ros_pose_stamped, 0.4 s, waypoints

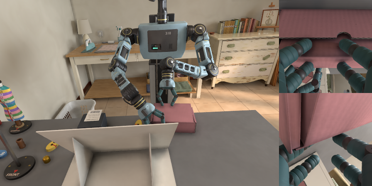R 639 -24 819, 25 64 -73, -18 77 61, 18, tips 19 -17 131, 19 17 131, -19 16 131, -19 -17 131. L 484 15 853, 53 -2 -85, 4 100 0, 35, tips 19 25 132, 19 -26 131, -19 -26 131, -19 25 131. Base. Camera 1250 -34 1332, -88 -11 -47, -9 99 -6
right_pose: {position: {x: 0.6388, y: -0.0244, z: 0.8194}, orientation: {x: -0.040, y: 0.928, z: 0.337, w: 0.152}}
right_gripper: {position: 0.0178}
right_thumb: {thumb_x: 0.0185, thumb_y: -0.0170, thumb_z: 0.1308}
right_index: {index_x: 0.0186, index_y: 0.0170, index_z: 0.1309}
right_middle: {middle_x: -0.0186, middle_y: 0.0164, middle_z: 0.1309}
right_ring: {ring_x: -0.0186, ring_y: -0.0168, ring_z: 0.1311}
left_pose: {position: {x: 0.4840, y: 0.0153, z: 0.8531}, orientation: {x: 0.020, y: 0.961, z: -0.004, w: 0.274}}
left_gripper: {position: 0.0349}
left_thumb: {thumb_x: 0.0190, thumb_y: 0.0255, thumb_z: 0.1316}
left_index: {index_x: 0.0186, index_y: -0.0256, index_z: 0.1313}
left_middle: {middle_x: -0.0186, middle_y: -0.0256, middle_z: 0.1310}
left_ring: {ring_x: -0.0186, ring_y: 0.0251, ring_z: 0.1311}
base: {forward: 0.0000, left: 0.0000, turn_left: 0.000}

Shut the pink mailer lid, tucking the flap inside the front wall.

right_pose: {position: {x: 0.6388, y: -0.0752, z: 0.8482}, orientation: {x: -0.047, y: 0.923, z: 0.331, w: 0.190}}
right_gripper: {position: 0.0175}
right_thumb: {thumb_x: 0.0185, thumb_y: -0.0170, thumb_z: 0.1307}
right_index: {index_x: 0.0186, index_y: 0.0165, index_z: 0.1313}
right_middle: {middle_x: -0.0186, middle_y: 0.0160, middle_z: 0.1310}
right_ring: {ring_x: -0.0186, ring_y: -0.0161, ring_z: 0.1311}
left_pose: {position: {x: 0.4801, y: 0.0140, z: 0.8397}, orientation: {x: 0.020, y: 0.998, z: 0.003, w: 0.059}}
left_gripper: {position: 0.0355}
left_thumb: {thumb_x: 0.0182, thumb_y: 0.0254, thumb_z: 0.1315}
left_index: {index_x: 0.0186, index_y: -0.0263, index_z: 0.1312}
left_middle: {middle_x: -0.0186, middle_y: -0.0254, middle_z: 0.1312}
left_ring: {ring_x: -0.0186, ring_y: 0.0255, ring_z: 0.1312}
base: {forward: -0.0001, left: 0.0000, turn_left: 0.000}
